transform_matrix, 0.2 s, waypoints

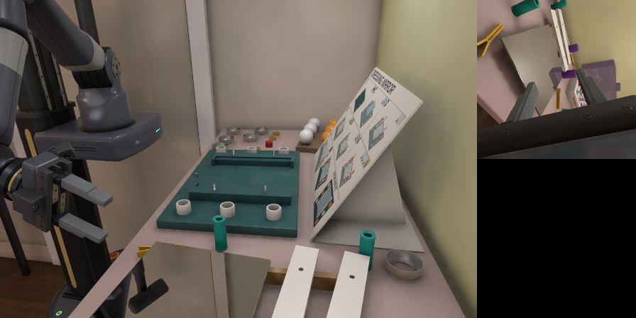R 389 -479 122, 94 -4 -35, 35 0 94, 60. Base. Camera 711 -825 375, -26 89 -37, 96 26 -5
matrix: 0.037 0.347 0.937 0.389 0.999 -0.005 -0.038 -0.479 -0.009 0.938 -0.347 0.122; gripper: 0.060
base: 0.000 0.000 0.000

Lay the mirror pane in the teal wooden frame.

matrix: 0.037 0.347 0.937 0.393 0.999 -0.005 -0.038 -0.478 -0.009 0.938 -0.347 0.107
